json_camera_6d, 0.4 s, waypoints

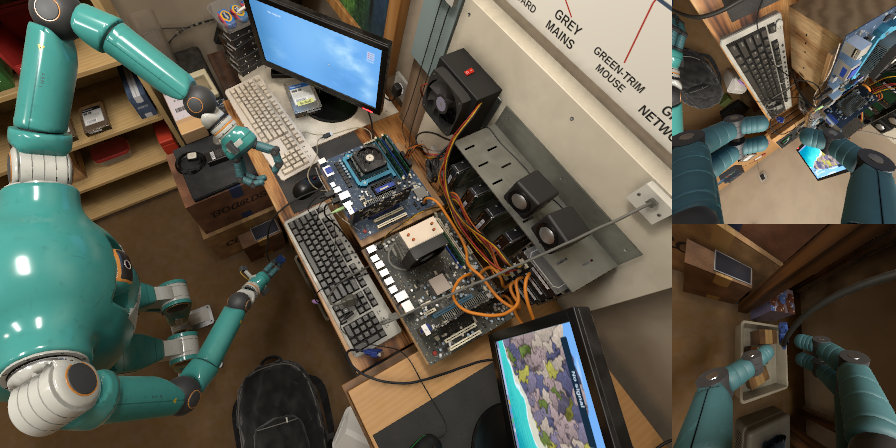R -236 162 1331, 30 -38 88, 64 -60 -48, 23, tips 0 -20 145, 12 19 146, -12 20 146. L -164 -117 901, 62 68 40, 78 -46 -42, 30, tips 0 24 130, 12 -23 131, -12 -23 131. Base. Camera 1776, 2 -42 -91
{"right": {"position": [-0.236, 0.162, 1.331], "rotation": [-0.708, -0.704, -0.063, 0.640, -0.601, -0.478], "gripper": 0.023, "thumb": [0.000, -0.020, 0.145], "index": [0.012, 0.019, 0.146], "middle": [-0.012, 0.020, 0.146]}, "left": {"position": [-0.164, -0.117, 0.901], "rotation": [0.104, -0.570, 0.815, 0.781, -0.460, -0.422], "gripper": 0.030, "thumb": [0.000, 0.024, 0.130], "index": [0.012, -0.023, 0.131], "middle": [-0.012, -0.023, 0.131]}, "base": [0.000, 0.000, 0.000]}

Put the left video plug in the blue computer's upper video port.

{"right": {"position": [-0.222, 0.145, 1.372], "rotation": [-0.708, -0.705, -0.041, 0.636, -0.612, -0.471], "gripper": 0.025, "thumb": [0.000, -0.022, 0.146], "index": [0.012, 0.020, 0.147], "middle": [-0.012, 0.020, 0.147]}, "left": {"position": [-0.164, -0.117, 0.900], "rotation": [0.106, -0.571, 0.814, 0.782, -0.458, -0.423], "gripper": 0.030, "thumb": [0.000, 0.024, 0.130], "index": [0.012, -0.022, 0.131], "middle": [-0.012, -0.023, 0.131]}, "base": [0.000, 0.000, 0.000]}
